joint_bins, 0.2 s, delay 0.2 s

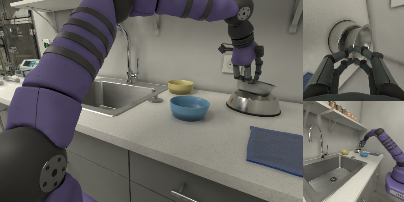R joints 164 -42 109 81 61 53 -37, 669 -278 1036, 55 -25 -80, 73 -33 60, 0, tips 19 -6 146, 18 8 146, -18 7 146, -18 -7 146. Torso joints 423. Camera -27 -261 1145, 83 46 -32, 49 -87 1

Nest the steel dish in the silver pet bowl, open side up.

124 134 137 151 158 95 93 0 128 128 128 128 128 128 128 128 128 128 128 128 128
